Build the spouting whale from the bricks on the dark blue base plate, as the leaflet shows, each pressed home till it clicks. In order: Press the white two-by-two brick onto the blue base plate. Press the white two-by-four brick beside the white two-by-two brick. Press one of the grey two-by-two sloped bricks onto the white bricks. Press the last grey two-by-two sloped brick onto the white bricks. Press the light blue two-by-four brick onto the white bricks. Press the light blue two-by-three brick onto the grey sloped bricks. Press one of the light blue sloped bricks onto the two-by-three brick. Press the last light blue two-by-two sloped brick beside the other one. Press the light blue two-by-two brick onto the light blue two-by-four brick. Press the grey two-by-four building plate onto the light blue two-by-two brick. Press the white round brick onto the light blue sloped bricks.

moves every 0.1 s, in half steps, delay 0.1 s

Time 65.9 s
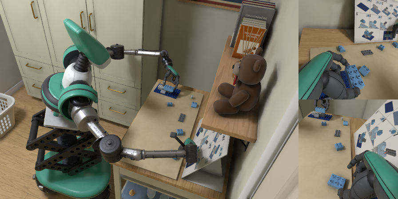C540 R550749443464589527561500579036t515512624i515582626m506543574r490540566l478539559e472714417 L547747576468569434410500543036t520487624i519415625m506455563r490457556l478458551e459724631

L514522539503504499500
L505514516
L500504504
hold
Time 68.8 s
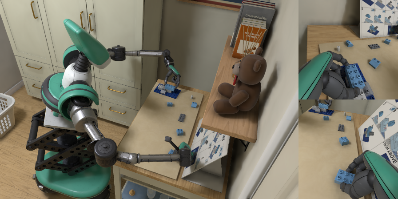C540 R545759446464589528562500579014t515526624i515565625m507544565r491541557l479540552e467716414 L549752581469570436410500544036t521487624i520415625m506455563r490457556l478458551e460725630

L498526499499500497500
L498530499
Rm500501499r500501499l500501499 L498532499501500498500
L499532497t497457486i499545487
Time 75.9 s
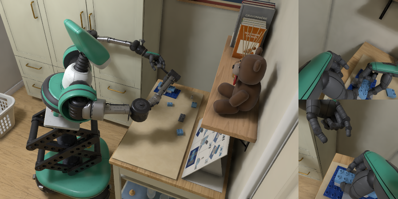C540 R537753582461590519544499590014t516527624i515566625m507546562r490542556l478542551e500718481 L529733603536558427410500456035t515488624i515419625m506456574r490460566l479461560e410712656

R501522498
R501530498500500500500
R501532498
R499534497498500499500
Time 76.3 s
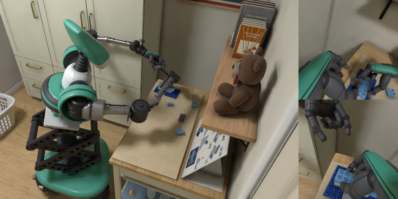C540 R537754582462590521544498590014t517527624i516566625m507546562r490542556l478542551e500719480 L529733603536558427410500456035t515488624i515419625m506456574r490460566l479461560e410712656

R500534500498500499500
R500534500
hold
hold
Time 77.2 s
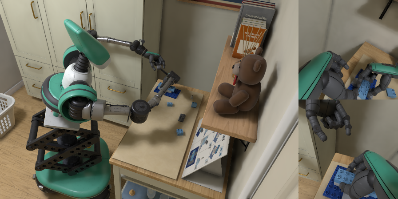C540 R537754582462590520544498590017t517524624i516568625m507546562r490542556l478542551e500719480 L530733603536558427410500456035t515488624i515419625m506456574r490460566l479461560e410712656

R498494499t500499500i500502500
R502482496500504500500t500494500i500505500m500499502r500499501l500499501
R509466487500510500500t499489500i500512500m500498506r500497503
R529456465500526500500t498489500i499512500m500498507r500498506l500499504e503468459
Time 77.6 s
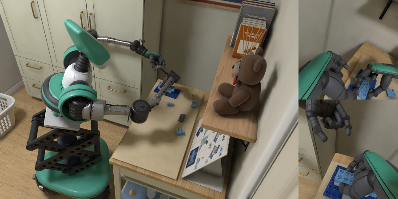C540 R537752582462590521546498589023t517521624i516572625m507545564r490542557l478542551e500717478 L530733603536558427410500456035t515488624i515419625m506456574r490460566l479461560e410712656

R548456446499542502500i499507500m500499507l501497504 L500500496
R560464432501552503500m500500506r500500503l501498505 L506504480502504501500
R562478428501556503500r500500502l501499504 L516512461505510503500
R564488427499560502500r500500502 L527520435509518505500
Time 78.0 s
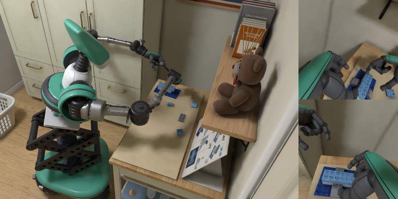C540 R548743570470590532571498570036t516512624i515582625m507543573r490540562l479539557e500711465 L530733601534558426409500458035t515488624i515419625m506456574r490460566l479461560e413713656

R564492427499560502500r500500502l500500502e491472448 L533526414512524504500
R566496428501560503500r500500502e490474459 L536528404514528503500
R565500430501560503500r500500502l500500501e491480469 L535528401514528503500
R564504432499560502500e493484478 L535528401513526502500e589512463
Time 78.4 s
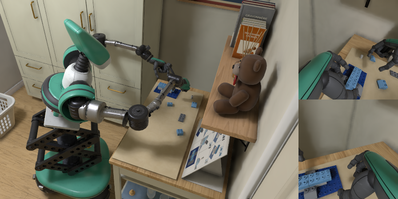C540 R563742555486589542594499533036t515511624i515582625m507543574r490540565l478539559e498706456 L537739583519566427403500475035t515488624i515419625m506456574r490460566l479461560e432717651

R566512433499562502500e497490489 L535532401513526502500e588510455
R569516436502562501500e501494503 L535528401513526500500
R566524442502558501500e504500513 L532530406513524500500
R547528466499542502500 L523526429509518500500
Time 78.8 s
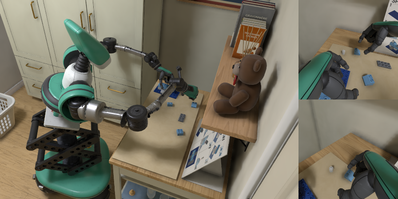C540 R578744541505589545599500489036t515511624i515582625m507543574r490540566l478539559e498705455 L544746562504573431400500495035t515488624i515419625m506456574r490460566l479461560e450719641

R526528489499522502500 L514518455507510499500
R508518502498508499500 L505508482
R502506501 L500502496
hold
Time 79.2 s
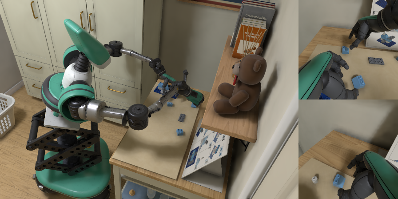C540 R583749538512589544597500475036t515511624i515582625m507543574r490540566l478539559e498706458 L547749554499576435400500501035t515488624i515419625m506456574r490460566l479461560e454720637

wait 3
L500498500
R499500502
hold
hold
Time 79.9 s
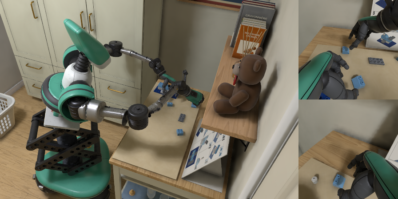C540 R583749539512589544597500475036t515511624i515582625m507543574r490540566l478539559e498706458 L547749554500576435400500501035t515488624i515419625m506456574r490460566l479461560e454720637

hold
L502516487500502500500t500494500i500505500
L504532475500504500500
L502540470i500505500
L501534471t500496500i500504500
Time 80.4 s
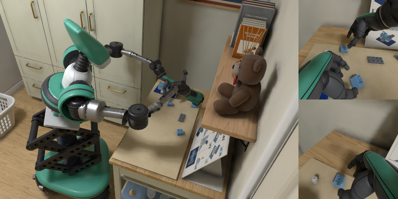C540 R583749539512589544597500475036t515511624i515582625m507543574r490540566l478539559e498706458 L547754551498576435400500503028t515483624i515423625m506456574r490460566l479461560e456722634

L499524479t500497500i500504500
L498514486t500497500i500504500
L499506493t500496500i500503500
Li500503500
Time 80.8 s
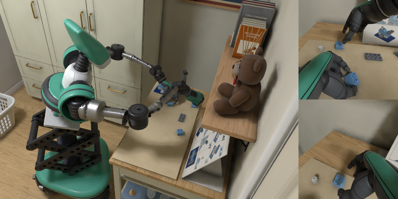C540 R583749539512589544597500475036t515511624i515582625m507543574r490540566l478539559e498706458 L547758546498576435400500503022t515479624i515428625m506456574r490460566l479461560e457724633

Lt500496500i500503500
Lt500496500i500503500
Lt499496500i499503500
Lt499501500i499500500
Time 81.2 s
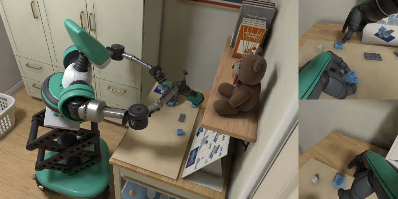C540 R583749539512589544597500475036t515511624i515582625m507543574r490540566l478539559e498706458 L547758546498576435400500503016t515475625i515431625m506456574r490460566l479461560e457724633

Lt501486496i502514496m500500498r500500499l500500499
Lt503470489i505529489m500500497r500500497l500500497
L499496502t505459481i507538482m500500497l501500497
L496480507500494500500t505461482m500500497r500500497
L494460517500484500500i505538481m500500497r500500497l501499497
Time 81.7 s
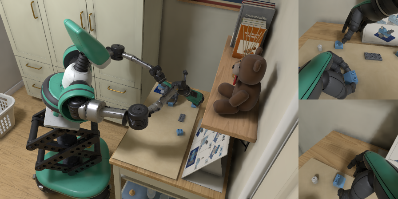C540 R583749539512589544597500475036t515511624i515582625m507543574r490540566l478539559e498706458 L547758547499576435400500502012t515472624i516432625m506456571r490460563l479461557e457724633

L481446542500464500500m500500497
L469444565499444502500m500500497r500500497l500500498
L462450577499432502500m500500497r500500497l500500498e453476543
L463460580499430502500
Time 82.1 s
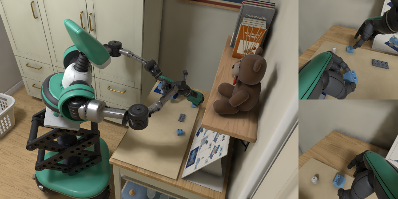C540 R583749539512589544597500475036t515511624i515582625m507543574r490540566l478539559e498706458 L544747557519575437404500472012t515472624i516432625m506456567r490460560l479460554e449719642

L464470578499428502500m500500497r500499498l500499498
L465478577499428502500
L465490577500430500500e493494505
L469500574502432501500m500499498r499499499l500499499e502496501
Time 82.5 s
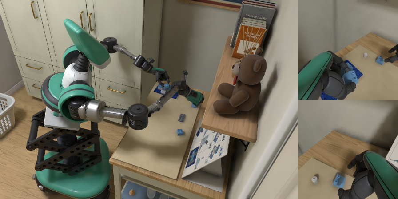C540 R583749539512589544597500475036t515511624i515582625m507543574r490540566l478539559e498706458 L537741574548574453431499428012t515472624i516432625m506456564r490459558l479459552e444717645

L477514553501452503500e504502497
L486524527501474503500
L495522511501488503500t506462482r500499499
hold
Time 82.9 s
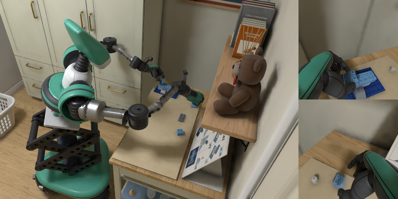C540 R583749539512589544597500475036t515511624i515582625m507543574r490540566l478539559e498706458 L533744585560574469456499410013t515472624i516432625m506455562r490458557l478458551e444718645

hold
hold
R503516504502502501500t499503500i500497500 L496504498502496501500
R507534508502504501500t499505500i500495500 L495508497503494499500
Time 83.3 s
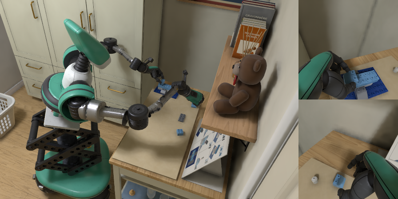C540 R583749539512589544597500474036t515511624i515582625m507543574r490540566l478539559e499707458 L533745585560575470457499410013t515472624i516432625m506455562r490458556l478458551e445719644

R509542514t500505500i500495500 L496512498
R507538517t500504500i500495500 L500510500
R503528515t500504500i500495500
R500518509t500504500i500495500
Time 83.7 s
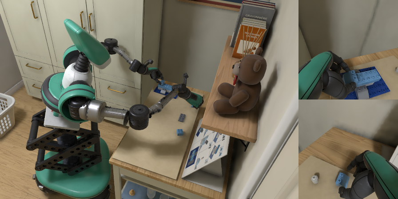C540 R585758542512589544596500473027t515517624i515575625m507543574r490540566l478539559e499710462 L533746585561575473459500409013t516472624i516432625m506455562r490458556l478458551e445720644

R500508504i500495500
Rt500503500i500495500
Rt500503500i500495500
Rt500504500i500495500
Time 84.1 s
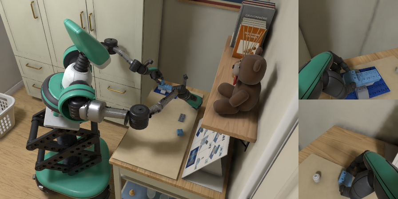C540 R585759543512589544596500473020t515521624i515569625m507543574r490540566l478539559e499711463 L533747585561575473459500409013t516472624i516432625m506455562r490458556l478458551e445720644

Rt500504500i500494500
Rt500501500i500499500
Rt501514497i502484495m500500499r500500499l500500499
Rt503530490i506470487m500500497r500500497l501500497
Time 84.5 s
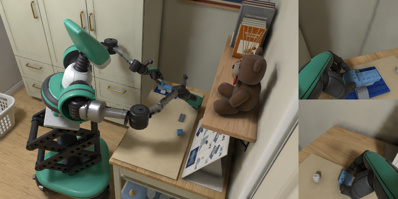C540 R585759543512589544596500473016t515523624i515566625m507543574r490540566l478539559e500711463 L533747585561575473459500409013t516472624i516432625m506455562r490458556l478458551e445720644

Rt505542482i508461479 L500502500
Rm500500497r500500497l501501497 L500506500
Ri508461479m500500497r500500497 L500512500502500501500
Rm500500497r500500497l500500498 L500516500
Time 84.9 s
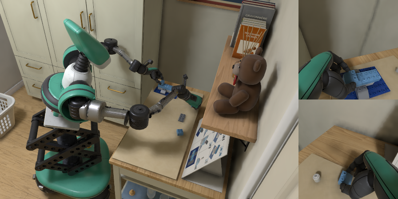C540 R585759543512589544596500473014t515525624i515565625m507544570r490540562l479540556e499711463 L533747585561574473459500409013t517472624i516432625m506455562r490458556l478458551e445720644

Rm500500497r500500497l500500498 L500522500503500499500
L500522500
Rm500500497r500501497l500501498 L500524500
hold
